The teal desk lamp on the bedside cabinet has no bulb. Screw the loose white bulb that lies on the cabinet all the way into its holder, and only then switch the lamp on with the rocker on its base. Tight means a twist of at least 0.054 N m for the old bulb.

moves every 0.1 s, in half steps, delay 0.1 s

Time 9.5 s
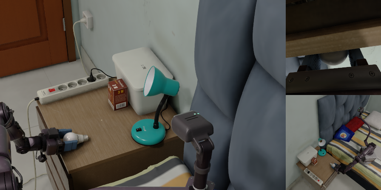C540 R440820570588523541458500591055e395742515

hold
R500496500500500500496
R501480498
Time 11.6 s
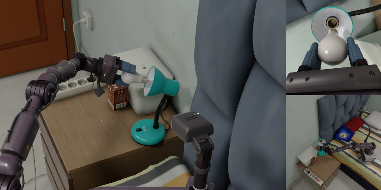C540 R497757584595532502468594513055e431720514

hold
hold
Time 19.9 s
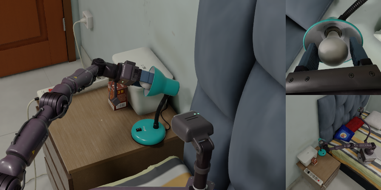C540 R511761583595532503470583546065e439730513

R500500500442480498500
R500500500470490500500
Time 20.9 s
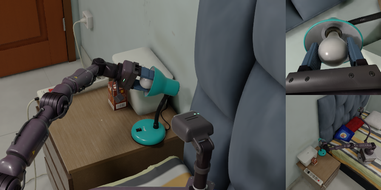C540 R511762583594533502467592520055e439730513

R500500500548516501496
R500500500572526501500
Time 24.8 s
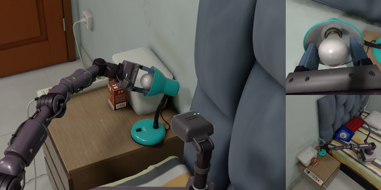C540 R512762583594533502475574437065e437732514

R500500500402466499500
R500500500400466498500
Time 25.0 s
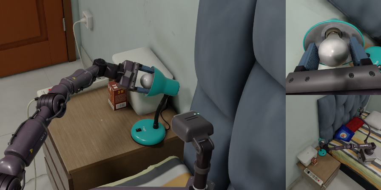C540 R512762583594533502485547413065e437731514

R500500500401466496500
R501500498400466498500
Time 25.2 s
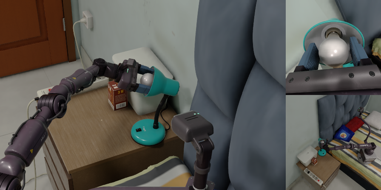C540 R512762583594533502498512401065e437732514

R501500498400466498500
R500500500402464499500
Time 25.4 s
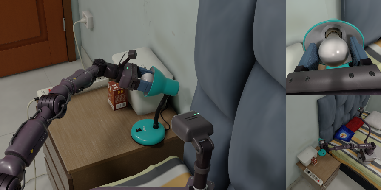C540 R512762583594533502511475404065e437732514

R499500502402464499500
R500498500400466498500
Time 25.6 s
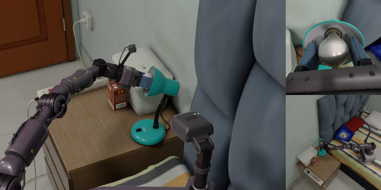C540 R512762583594533503523442421065e437731514

R500500500400466498500
R500500500400466498500
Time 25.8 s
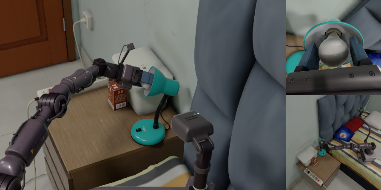C540 R512762583594533502530418451065e438731514

R500500500401464496500
R500500500400464498500
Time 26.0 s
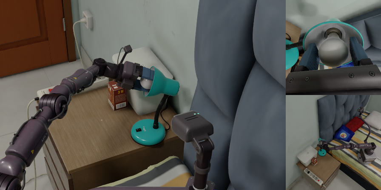C540 R512762583594533502533406489065e438731514

R499500502400466498500
R500502500402466499500
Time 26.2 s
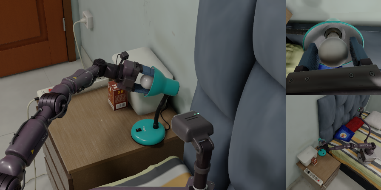C540 R512762583594533502531409528065e438732514

R500500500402466499500
R500498500400464498500
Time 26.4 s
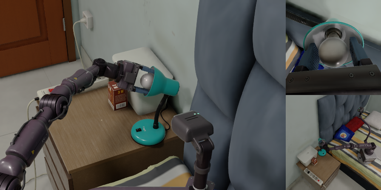C540 R512762583594534502525426562065e438731513

R500500500401464496500
R500500500401466496500
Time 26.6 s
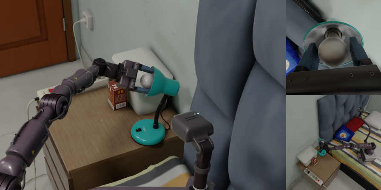C540 R512762583594533502514454588065e438731513

R500500500400466498500
R503500499400466498500
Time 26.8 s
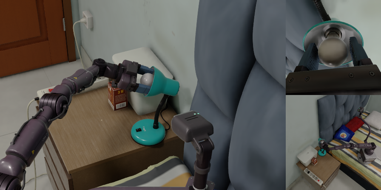C540 R512762583594533502502489599065e439731513

R500500500400464498500
R500500500402464499500
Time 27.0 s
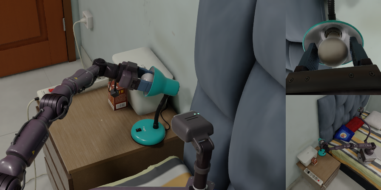C540 R512762583594533502489526596065e439731513

R500500500402466499500
R500500500405468498500
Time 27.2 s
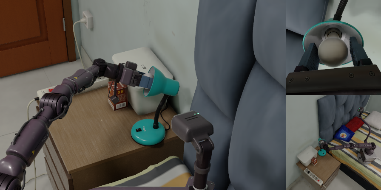C540 R512762583594533503477559578065e439731513

R500500500420472498500
R500500500444480499500
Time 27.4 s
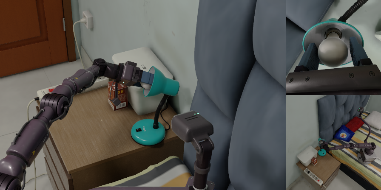C540 R512762583594533502470581550065e439731513

R500500500470490500500
hold
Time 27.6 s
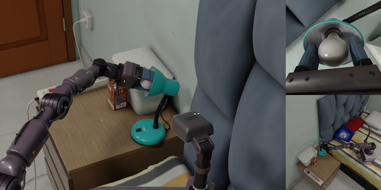C540 R512762583594533502468589533065e439731513

hold
R500500500500498500496
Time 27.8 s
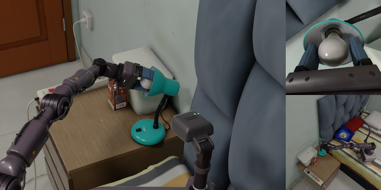C540 R512762583594533502468589531065e439731513

hold
hold
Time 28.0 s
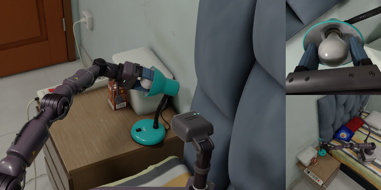C540 R512762583594533502468590530061e439730513

R498502499500500500496
hold
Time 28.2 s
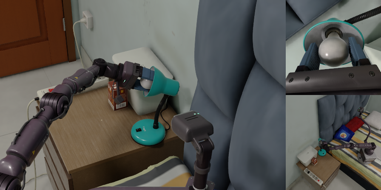C540 R512762583594533503468590531057e439730513

R500500500501500498496
hold
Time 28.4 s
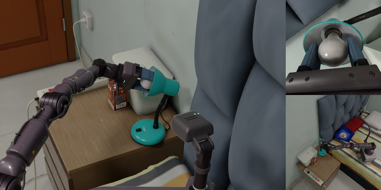C540 R512762583594533503468590531055e439730513

R500500500504502500500
R500500500523508502500
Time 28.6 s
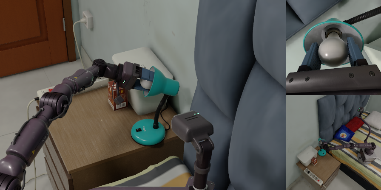C540 R512762583594533503468590531055e439730513

R500500500548516501496
R500500500571526503500
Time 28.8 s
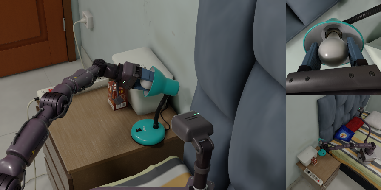C540 R512762583594533503469585543055e439730513

R500500500589532502500e507502499
R500500500598534501500
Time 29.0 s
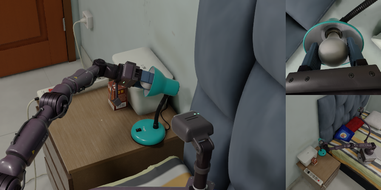C540 R512762583594533502475568569055e439730513

R502500501600534502500
R502500501600534502500
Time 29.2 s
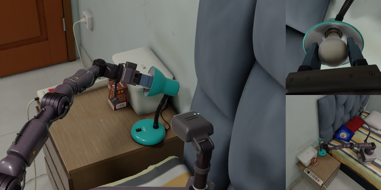C540 R512762583594533502485538591055e439730513

R500500500600534502500
R500500500601536503500
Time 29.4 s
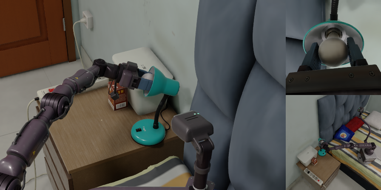C540 R512762583594533502497501600055e439730513

R500500500601536503500
R500500500600534502500
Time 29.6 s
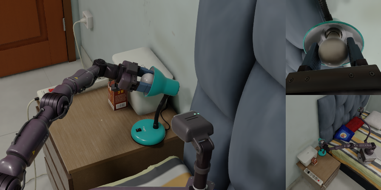C540 R512762583594533502510464593055e439731513

R500500500600534502500
R501500498600534502500
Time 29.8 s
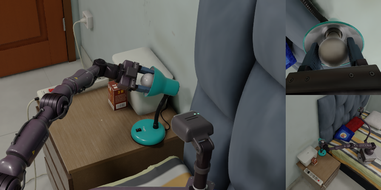C540 R512762583594533502521433571055e439731513

R503500499600534502500
R503500499600536502500
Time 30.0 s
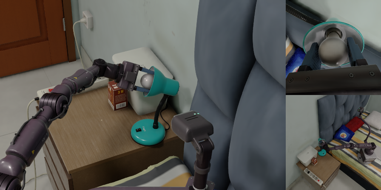C540 R512762583594533503530413539055e438730513

R502500501600536502500
R502500501600534502500
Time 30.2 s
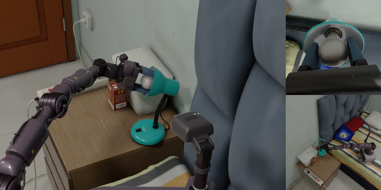C540 R512762583594534502534406500055e438731513

R503500499600534500500
R503500499598536500500
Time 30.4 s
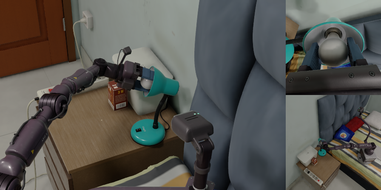C540 R512762583594534503532414461055e438730514

R503500499598536501500
R500500500600536502500
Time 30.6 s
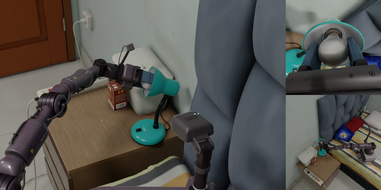C540 R512762583594533502525434429055e438731514

R500500500600534502500
R498500499591532503500
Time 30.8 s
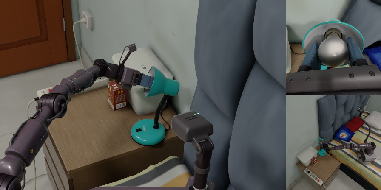C540 R512762583594533502514466407055e437731514

R498500499582528503500
R500500500572524501500
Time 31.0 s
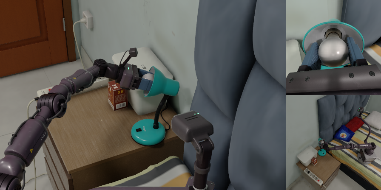C540 R512762583594533502503497400056e437731514

R499500502565522502506
R499500502556520503500
